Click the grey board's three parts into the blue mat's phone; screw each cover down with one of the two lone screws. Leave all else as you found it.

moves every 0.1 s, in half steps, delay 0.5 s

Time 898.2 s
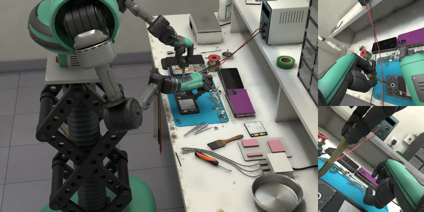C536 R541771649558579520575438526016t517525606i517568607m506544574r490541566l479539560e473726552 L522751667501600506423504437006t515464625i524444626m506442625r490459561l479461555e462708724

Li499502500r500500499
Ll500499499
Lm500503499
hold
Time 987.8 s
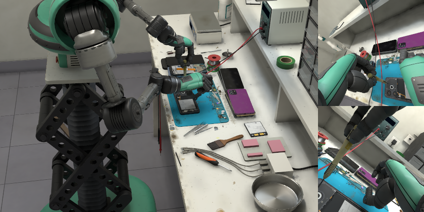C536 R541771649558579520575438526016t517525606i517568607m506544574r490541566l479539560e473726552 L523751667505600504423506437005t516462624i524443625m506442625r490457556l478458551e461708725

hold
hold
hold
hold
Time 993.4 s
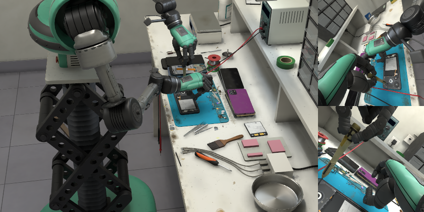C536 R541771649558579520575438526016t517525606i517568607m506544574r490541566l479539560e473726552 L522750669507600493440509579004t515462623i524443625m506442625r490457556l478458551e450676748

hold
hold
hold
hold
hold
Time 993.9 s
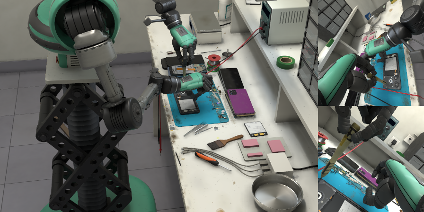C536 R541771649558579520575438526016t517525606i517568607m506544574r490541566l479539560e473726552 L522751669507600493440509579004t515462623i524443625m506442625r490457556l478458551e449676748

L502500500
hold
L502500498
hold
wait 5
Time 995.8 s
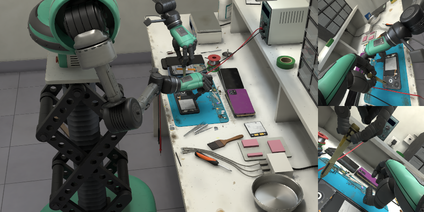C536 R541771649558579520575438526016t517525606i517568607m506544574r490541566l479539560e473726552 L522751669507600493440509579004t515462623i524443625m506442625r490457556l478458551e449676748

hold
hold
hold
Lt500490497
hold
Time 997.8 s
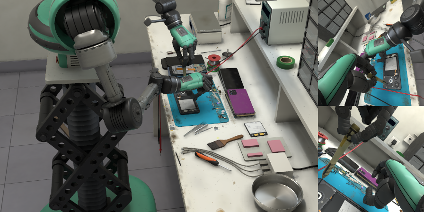C536 R541771649558579520575438526016t517525606i517568607m506544574r490541566l479539560e473726552 L522751669507600493440509579005t515462624i524443625m506442625r490457556l478458551e450676748

L498500500
L498500502
hold
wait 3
L502500498
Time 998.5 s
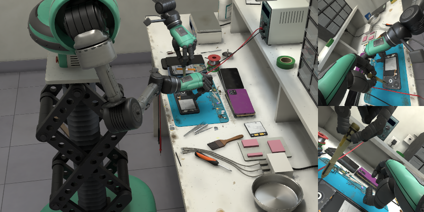C536 R541771649558579520575438526016t517525606i517568607m506544574r490541566l479539560e473726552 L522751669507600493440509579005t515462624i524443625m506442625r490457556l478458551e449676748

hold
hold
hold
hold
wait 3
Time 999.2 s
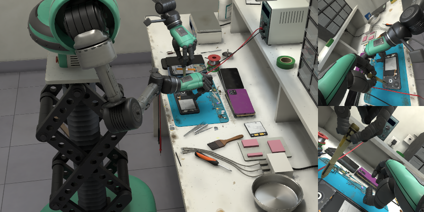C536 R541771649558579520575438526016t517525606i517568607m506544574r490541566l479539560e473726552 L522751669507600493440509579005t515462624i524443625m506442625r490457556l478458551e449676748

L498500500
hold
L500502500
hold
L500500500
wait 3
L500500500
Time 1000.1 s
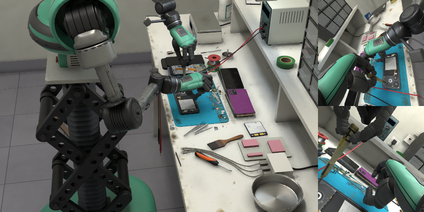C536 R541771649558579520575438526016t517525606i517568607m506544574r490541566l479539560e473726552 L522751669507600493440509579005t515462624i524443625m506442625r490457556l478458551e449676748

hold
hold
hold
hold
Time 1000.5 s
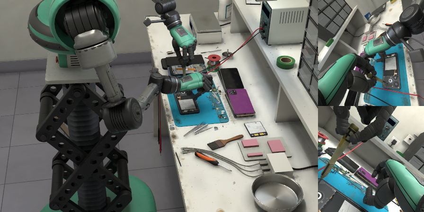C536 R541771649558579520575438526016t517525606i517568607m506544574r490541566l479539560e473726552 L522751669507600493440509579005t515462624i524443625m506442625r490457556l478458551e449676748

hold
L500502500
L500504500500508500500
L500506502502526500500
L502506504504548500500
L504506502504570500500
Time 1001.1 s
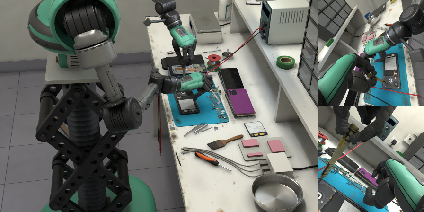C536 R541771649558579520575438526016t517525606i517568607m506544574r490541566l479539560e473726552 L522751669507600493440509579005t515462624i524443625m506442625r490457556l478458551e449676748

L504506500502586500500
L504504500502592500500
L504502500502586500500t501490497i498506498
L504504500502570500500
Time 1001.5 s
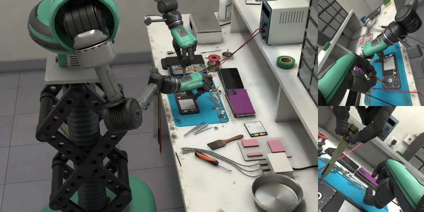C536 R541771649558579520574438526016t517525606i517568607m506544574r490541566l479539560e473726552 L522751669506600494455508589004t515462624i524443625m506442624r490457556l478458551e452676747

L504504500500550500500
L500504500500526500500
hold
hold
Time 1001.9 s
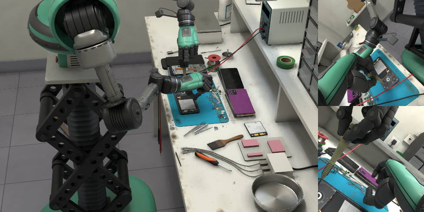C536 R541771649558579520575438526016t517525606i517568607m506544574r490541566l479539560e473726552 L523751669503600492517507598004t515462624i524443625m506442624r490457556l478458551e463681742

hold
hold
L500498500
L502496500
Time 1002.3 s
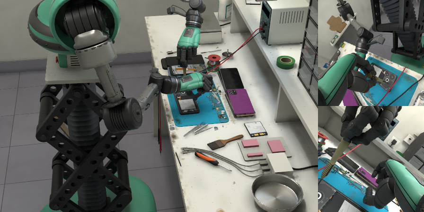C536 R541771649558579520575438526016t517525606i517568607m506544574r490541566l479539560e473726552 L523751669502600492539507592004t515462624i523443625m506442624r490457556l478458551e468683739

L504498498502500502500
L504498496504500506500
L504500494506500506500
L506500496504500504500
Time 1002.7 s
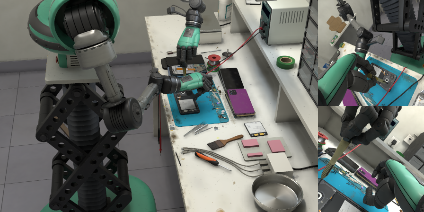C536 R541771649558579520575438526016t517525606i517568607m506544574r490541566l479539560e473726552 L523751669501600492539507592005t515462624i523443625m506442624r490457556l478458551e468683739

L504500498502500504500m501505498
hold
hold
hold
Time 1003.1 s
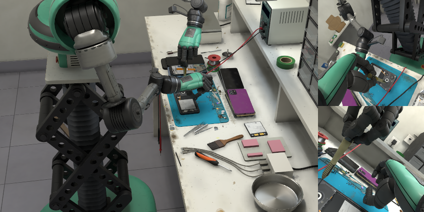C536 R541771649558579520575438526016t517525606i517568607m506544574r490541566l479539560e473726552 L524751669498600494538506592005t515462624i523443625m506442624r490457556l478458551e471684737

L500492500
L500488500500496498500
L500490500500478498500
L496496500502454500500
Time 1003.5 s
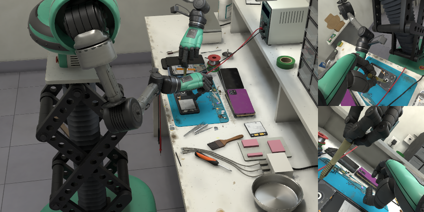C536 R541771649558579520575438526016t517525606i517568607m506544574r490541566l479539560e473726552 L524751669496600495538506592005t515462624i523443625m507442625r490457556l478458551e472684736

L494498500504428500500
L494498498502412500500
L494496498502410498500
L494498498502418498500
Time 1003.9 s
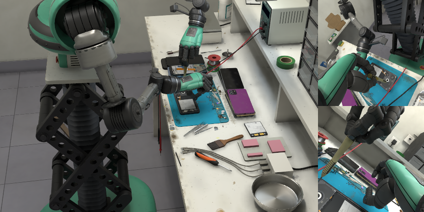C536 R541771649558579520575438526016t517525606i517568607m506544574r490541566l479539560e473726552 L524749668498600495532505595005t515462624i523443625m507442625r490457556l478458551e470683738

L496498496502422498500
L496498494500424500500e466508506
L496498494500422498500e466532496
L498502496502414498500e471556487
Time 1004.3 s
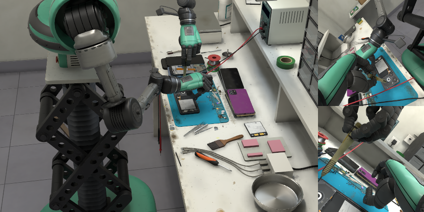C536 R541771649558579520575438526016t517525606i517568607m506544574r490541566l479539560e473726552 L523749669499600497474502596005t515462624i523443625m507442625r490457556l478458551e458679745

L500500496502404498500
L502500496502398498500
L506500496502398496500
L504502496502398498500
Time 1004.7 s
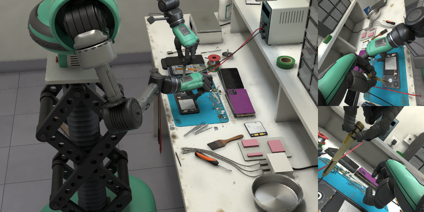C536 R541771649558579520575438526016t517525606i517568607m506544574r490541566l479539560e473726552 L522749668501600499426501567005t515462624i523443625m507442625r490457556l478458551e450680746

L502504498502398500500
L500504498504412500500
L500504496504432500500
L500502498502460502500i499505498m499505498
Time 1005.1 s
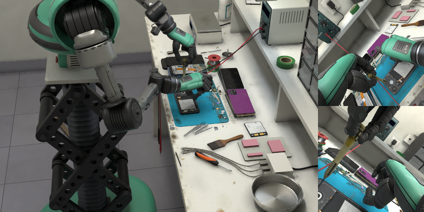C536 R541771649558579520575438526016t517525606i517568607m506544574r490541566l479539560e473726552 L523749667502600500400502502005t515462624i523443625m507442625r490457556l478458551e450696739

L500502500502484502500
hold
L498500500
hold
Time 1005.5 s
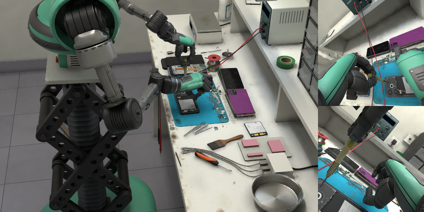C536 R541771649558579520575438526016t517525606i517568607m506544574r490541566l479539560e473726552 L523750666502600502418503442005t515462624i523443625m507442625r490457556l478458551e456712723

L498502502
L498504506
L498506506
L500504502
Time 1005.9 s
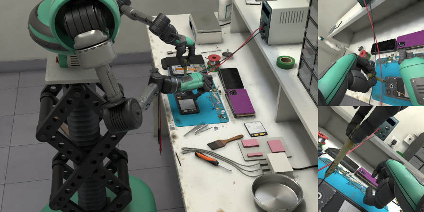C536 R541771649558579520575438526016t517525606i517568607m506544574r490541566l479539560e473726552 L523750666501600503423503437005t515462624i524443625m506442625r490457556l478458551e457714721

L500504500
hold
hold
hold
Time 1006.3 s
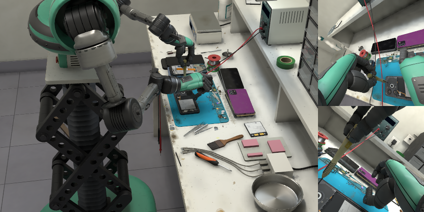C536 R541771649558579520575438526016t517525606i517568607m506544574r490541566l479539560e473726552 L523751667501600503423503437005t515462624i524443625m506442625r490457556l478458551e456714721

L502500500
hold
hold
hold
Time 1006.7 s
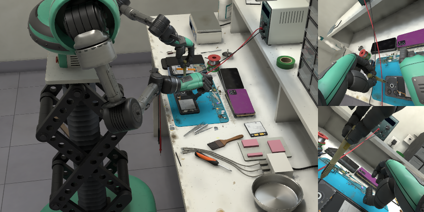C536 R541771649558579520575438526016t517525606i517568607m506544574r490541566l479539560e473726552 L523751667501600503423503437005t515462624i524443625m506442625r490457556l478458551e456714721

hold
hold
hold
L498500498
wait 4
L502500498
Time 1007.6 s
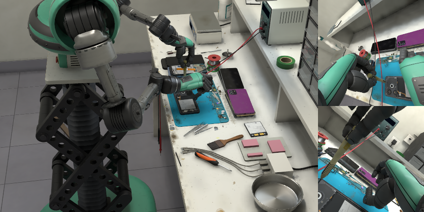C536 R541771649558579520575438526016t517525606i517568607m506544574r490541566l479539560e473726552 L523751667501600503423503437005t515462624i524443625m506442625r490457556l478458551e456714721

hold
hold
hold
hold
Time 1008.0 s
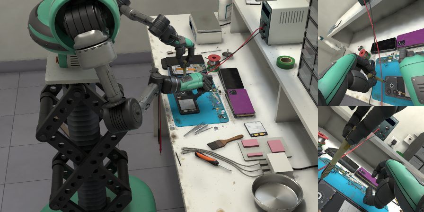C536 R541771649558579520575438526016t517525606i517568607m506544574r490541566l479539560e473726552 L523751667501600503423503437005t515462624i524443625m506442625r490457556l478458551e456714721

hold
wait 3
L500502500
hold
hold
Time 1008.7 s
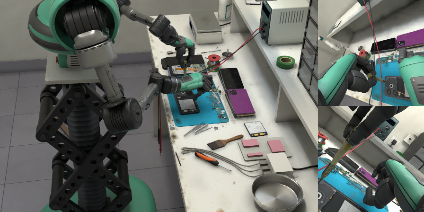C536 R541771649558579520575438526016t517525606i517568607m506544574r490541566l479539560e473726552 L523751667501600503423503437005t515462624i524443625m506442625r490457556l478458551e457714721

hold
L500500500
L500498500
hold
L502498500
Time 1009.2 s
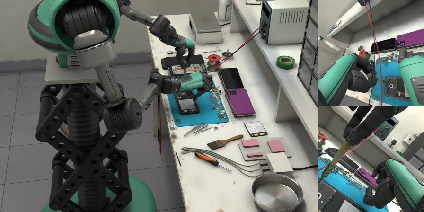C536 R541771649558579520575438526016t517525606i517568607m506544574r490541566l479539560e473726552 L523751667501600503423503437005t515462624i524443625m506442625r490457556l478458551e457714721

hold
hold
hold
L500500498
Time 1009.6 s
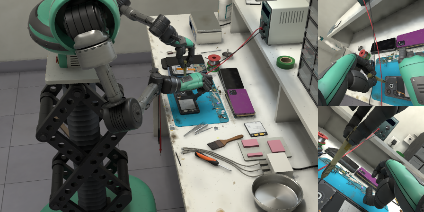C536 R541771649558579520575438526016t517525606i517568607m506544574r490541566l479539560e473726552 L523751667501600503423503437005t515462624i524443625m506442625r490457556l478458551e457714721

hold
hold
hold
L500498502
L498498504
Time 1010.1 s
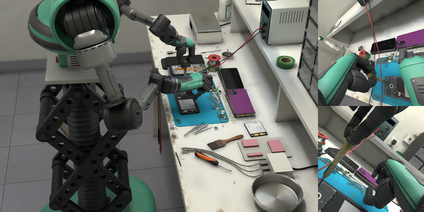C536 R541771649558579520575438526016t517525606i517568607m506544574r490541566l479539560e473726552 L523751666501600503423503437005t515462624i524443625m506442625r490457556l478458551e457714721

hold
hold
L500500500
hold
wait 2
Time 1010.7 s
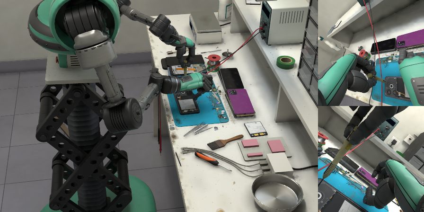C536 R541771649558579520575438526016t517525606i517568607m506544574r490541566l479539560e473726552 L523751667501600503423503437005t515462624i524443625m506442625r490457556l478458551e456714721

hold
hold
hold
L500500502
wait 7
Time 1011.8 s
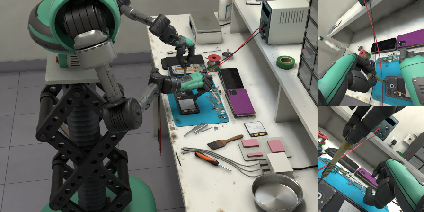C536 R541771649558579520575438526016t517525606i517568607m506544574r490541566l479539560e473726552 L523751667501600503423503437005t515462624i524443625m506442625r490457556l478458551e456714721

L500500498
hold
L500502500
hold
hold
Lt500489496i499504499
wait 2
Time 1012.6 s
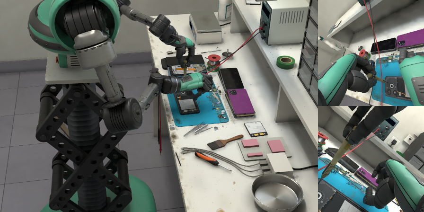C536 R541771649558579520575438526016t517525606i517568607m506544574r490541566l479539560e473726552 L523751667501600503423503437005t515462624i524443625m506442625r490457556l478458551e456714721

L498498500
L498496500
L500496498
hold
hold
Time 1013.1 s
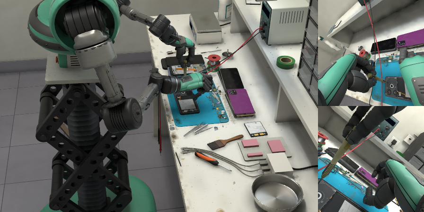C536 R541771649558579520575438526016t517525606i517568607m506544574r490541566l479539560e473726552 L523751667501600503423503437005t515462624i524442625m506442625r490457556l478458551e456714721

hold
hold
hold
hold
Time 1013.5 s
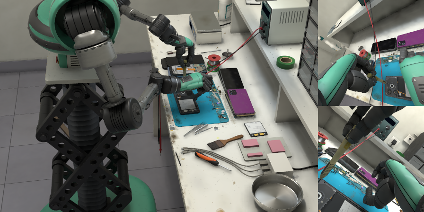C536 R541771649558579520575438526016t517525606i517568607m506544574r490541566l479539560e473726552 L523751667501600503423503437005t515462624i524442625m506442625r490457556l478458551e456714721

hold
L502500500
L506500502
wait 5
L502500500
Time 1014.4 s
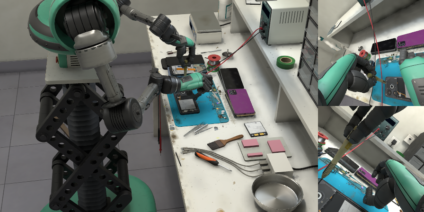C536 R541771649558579520575438526016t517525606i517568607m506544574r490541566l479539560e473726552 L524751667501600503423503437005t515462624i524442625m506442625r490457556l478458551e457714721

hold
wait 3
L498498498
hold
hold
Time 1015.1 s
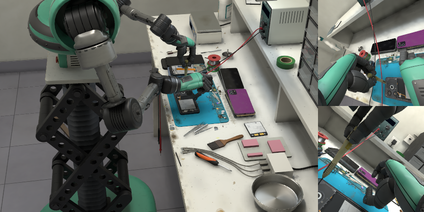C536 R541771649558579520575438526016t517525606i517568607m506544574r490541566l479539560e473726552 L524751667501600503423503437005t515462624i524442625m506442625r490457556l478458551e457714721

hold
L500500502
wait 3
L500500500
L500502500
hold
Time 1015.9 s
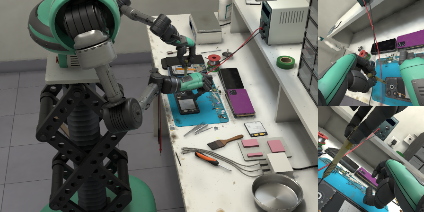C536 R541771649558579520575438526016t517525606i517568607m506544574r490541566l479539560e473726552 L524751667501600503423503437005t515462624i524442625m506442625r490457556l478458551e457714721

L500502500
hold
Lt501490497i499506498
hold
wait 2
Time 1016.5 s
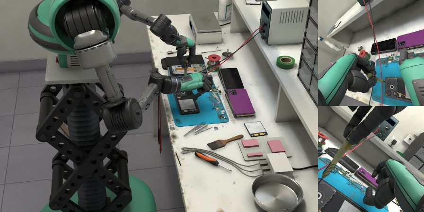C536 R541771649558579520575438526016t517525606i517568607m506544574r490541566l479539560e473726552 L524751667501600503423503437005t515462624i524442625m506442625r490457556l478458551e457714721

L500502500500504500500
L498500500500522500500
L498500502498546500500
L498500504498572498500
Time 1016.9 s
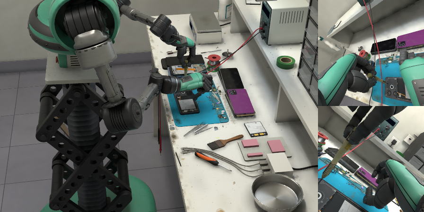C536 R541771649558579520575438526016t517525606i517568607m506544574r490541566l479539560e473726552 L524751667501600503423503437005t515462624i524443625m506442625r490457556l478458551e457714721

L498502504498592498500
L496502504496602498500
L496500504496600500500t500491497i499505498
L498500504496584500500
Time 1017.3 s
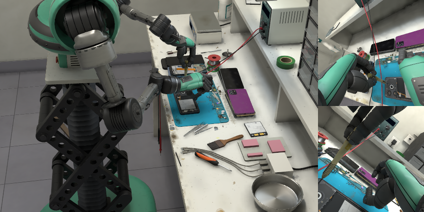C536 R541771649558579520575438526016t517525606i517568607m506544574r490541566l479539560e473726552 L524751667501600503416503446005t515462624i524443625m506442625r490457556l478458551e454711726

L502500502496562498500
L502500502498534498500
hold
hold
